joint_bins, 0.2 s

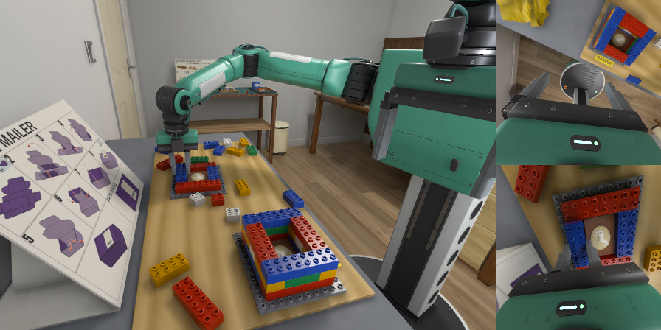R joints 105 56 -117 90 -84 78 -40, 620 -419 54, -2 -5 -100, -95 32 0, 30. L joints 108 40 -83 118 -69 100 -99, 455 133 259, 0 0 -100, 0 -100 0, 110. Torso joints 520. Base. Camera 799 264 389, -47 -77 -42, -86 51 3

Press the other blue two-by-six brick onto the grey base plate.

124 131 130 128 130 122 125 48 128 128 128 128 128 128 128 255 128 128 128 128
